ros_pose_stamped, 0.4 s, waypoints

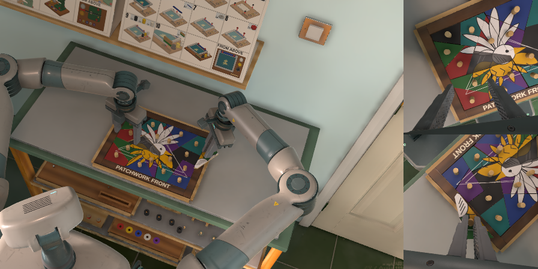R 641 -174 90, -11 15 -98, 78 62 1, 11. L 592 98 99, 0 0 -100, -23 -97 0, 70. Base. Camera -192 -312 1451, 54 11 -83, 34 -93 10
right_pose: {position: {x: 0.6407, y: -0.1740, z: 0.0902}, orientation: {x: -0.434, y: -0.896, z: -0.044, w: 0.083}}
right_gripper: {position: 0.0115}
left_pose: {position: {x: 0.5919, y: 0.0984, z: 0.0992}, orientation: {x: -0.993, y: 0.115, z: 0.000, w: 0.000}}
left_gripper: {position: 0.0701}
base: {forward: 0.0000, left: 0.0000, turn_left: 0.000}

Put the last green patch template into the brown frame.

right_pose: {position: {x: 0.5848, y: -0.0582, z: 0.0902}, orientation: {x: -0.031, y: -0.995, z: -0.004, w: 0.098}}
right_gripper: {position: 0.0005}
left_pose: {position: {x: 0.6174, y: 0.1916, z: 0.1254}, orientation: {x: -1.000, y: 0.024, z: 0.000, w: 0.003}}
base: {forward: 0.0000, left: -0.0001, turn_left: 0.000}
